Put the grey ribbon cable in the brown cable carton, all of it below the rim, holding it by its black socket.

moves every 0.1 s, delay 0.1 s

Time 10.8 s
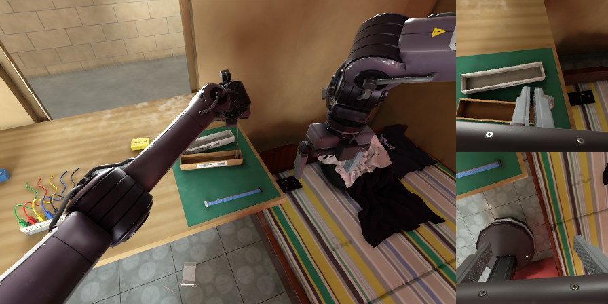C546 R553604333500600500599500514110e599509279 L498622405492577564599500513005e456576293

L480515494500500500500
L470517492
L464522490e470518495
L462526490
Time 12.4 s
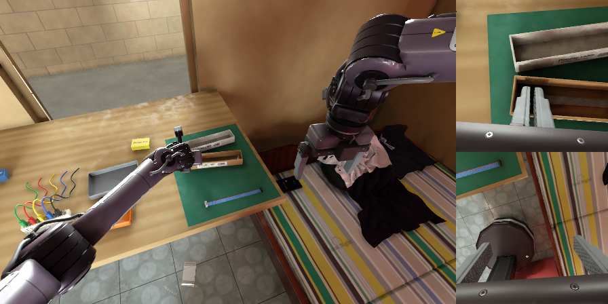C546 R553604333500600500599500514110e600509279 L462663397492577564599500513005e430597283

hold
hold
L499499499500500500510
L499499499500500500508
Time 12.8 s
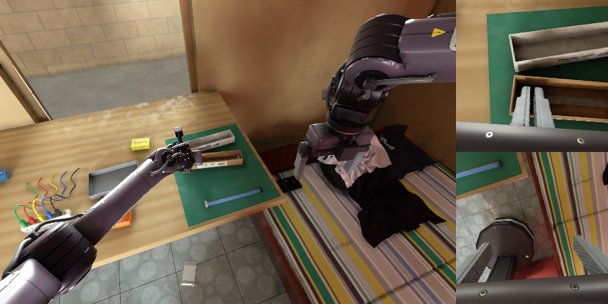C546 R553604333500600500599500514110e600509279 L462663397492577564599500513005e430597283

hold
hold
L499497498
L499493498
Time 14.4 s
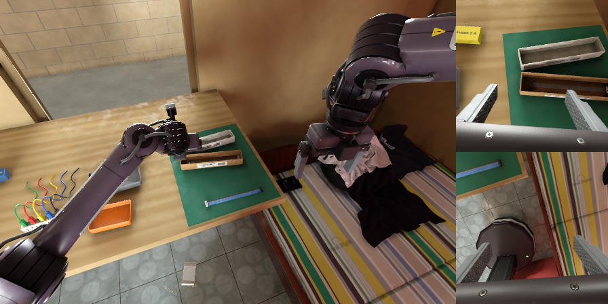C546 R553604334500600500599500514110e600509279 L463633384492577564599500512106e419600277

hold
hold
hold
hold
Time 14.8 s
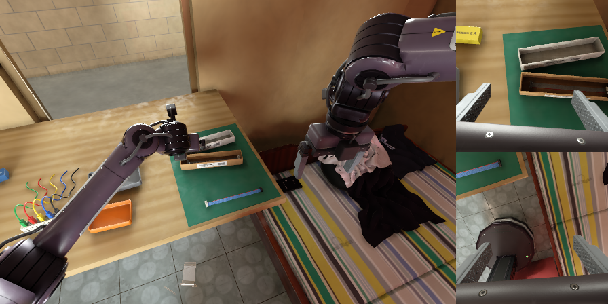C546 R553604333500600500599500514110e600509279 L463633384492576564599500512110e419600277

hold
hold
hold
hold
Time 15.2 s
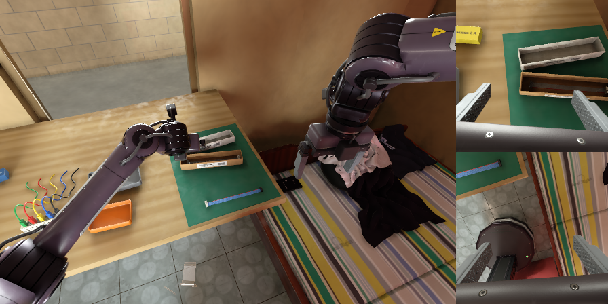C546 R553604333500600500599500514110e600509279 L463633384492577564599500512110e419600277

done
